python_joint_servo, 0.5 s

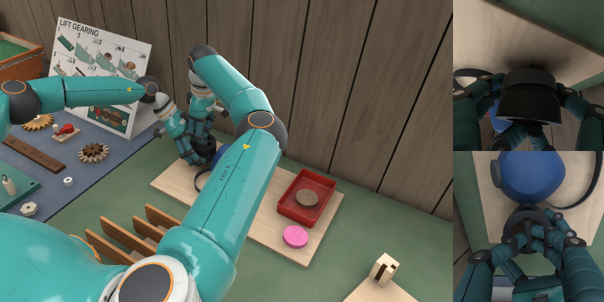R joints 111 39 -77 58 97 -90 -124, 626 -93 95, 2 4 -100, -98 22 -1, 3, tips 0 -10 144, 12 10 146, -12 10 146. L joints 110 30 -92 54 -47 51 36, 626 -90 41, 4 -61 -80, 100 7 0, 63, tips 0 42 145, 12 -38 146, -12 -38 146. Torso joints 431. Base. Camera -99 -353 691, 74 20 -64, 27 -96 2
right.servo_j([1.941, 0.675, -1.337, 1.020, 1.691, -1.563, -2.159])
right.gripper.move(0.003)
right.move_thumb(0.000, -0.010, 0.144)
right.move_index(0.012, 0.010, 0.146)
right.move_middle(-0.012, 0.010, 0.146)
left.servo_j([1.917, 0.516, -1.601, 0.941, -0.824, 0.893, 0.637])
left.gripper.move(0.063)
left.move_thumb(0.000, 0.042, 0.145)
left.move_index(0.012, -0.038, 0.146)
left.move_middle(-0.012, -0.038, 0.146)
torso.move(0.431)
base.move(0.000, 0.000, 0.000)

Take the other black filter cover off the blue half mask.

right.servo_j([1.976, 0.678, -1.319, 1.005, 1.700, -1.608, -2.163])
right.gripper.move(0.000)
right.move_thumb(0.000, 0.027, 0.115)
right.move_index(0.012, -0.022, 0.126)
right.move_middle(-0.012, -0.024, 0.126)
left.servo_j([1.918, 0.512, -1.602, 0.935, -0.825, 0.899, 0.638])
left.gripper.move(0.048)
left.move_thumb(0.000, -0.005, 0.126)
left.move_index(0.012, 0.002, 0.133)
left.move_middle(-0.012, 0.001, 0.133)
